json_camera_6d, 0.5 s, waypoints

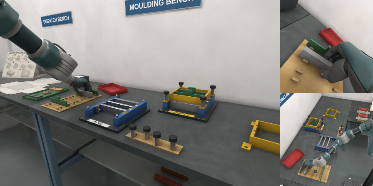R -367 -1 1084, 17 85 50, 52 -51 68, 25, tips 15 27 124, 21 67 126, 4 67 125, -13 67 122, -27 69 109. Base. Camera 347, -3 -95 -30
{"arm": {"position": [-0.367, -0.001, 1.084], "rotation": [-0.835, -0.142, 0.532, 0.523, -0.509, 0.684], "gripper": 0.025, "thumb": [0.015, 0.027, 0.124], "index": [0.021, 0.067, 0.126], "middle": [0.004, 0.067, 0.125], "ring": [-0.013, 0.067, 0.122], "little": [-0.027, 0.069, 0.109]}, "base": [0.000, 0.000, 0.000]}

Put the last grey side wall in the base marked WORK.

{"arm": {"position": [-0.366, -0.001, 1.084], "rotation": [-0.835, -0.142, 0.531, 0.522, -0.509, 0.684], "gripper": 0.012, "thumb": [0.015, 0.033, 0.124], "index": [0.021, 0.059, 0.125], "middle": [0.004, 0.059, 0.125], "ring": [-0.013, 0.059, 0.122], "little": [-0.027, 0.063, 0.109]}, "base": [0.000, 0.000, 0.000]}
